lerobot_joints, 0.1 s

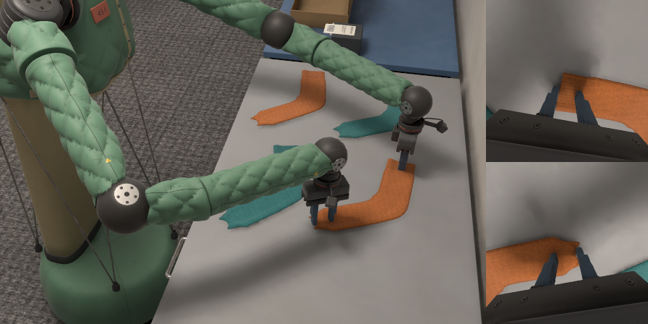R joints 58 41 -70 90 66 -88 105, 830 -243 798, 0 0 -100, -86 -51 0, 36. L joints 64 9 -61 47 55 -89 29, 1012 52 797, 0 1 -100, -6 -100 -1, 32. Torso joints 716. Base. Camera 961 -1402 1919, -22 74 -63, 96 28 -1
{"right_j1.pos": 58.2, "right_j2.pos": 40.9, "right_j3.pos": -70.0, "right_j4.pos": 90.0, "right_j5.pos": 65.8, "right_j6.pos": -87.8, "right_j7.pos": 104.5, "right_grip.pos": 33, "left_j1.pos": 64.2, "left_j2.pos": 8.9, "left_j3.pos": -61.5, "left_j4.pos": 47.5, "left_j5.pos": 54.9, "left_j6.pos": -88.7, "left_j7.pos": 29.0, "left_grip.pos": 29, "t1.pos": 715.5, "forward.pos": 0.0, "left.pos": 0.0, "turn_left.pos": 0.0}

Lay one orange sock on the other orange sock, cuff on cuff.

{"right_j1.pos": 58.1, "right_j2.pos": 40.8, "right_j3.pos": -70.0, "right_j4.pos": 89.8, "right_j5.pos": 65.7, "right_j6.pos": -87.7, "right_j7.pos": 104.5, "right_grip.pos": 33, "left_j1.pos": 64.2, "left_j2.pos": 8.7, "left_j3.pos": -61.5, "left_j4.pos": 47.1, "left_j5.pos": 54.8, "left_j6.pos": -88.5, "left_j7.pos": 28.8, "left_grip.pos": 29, "t1.pos": 715.4, "forward.pos": 0.0, "left.pos": 0.0, "turn_left.pos": 0.0}
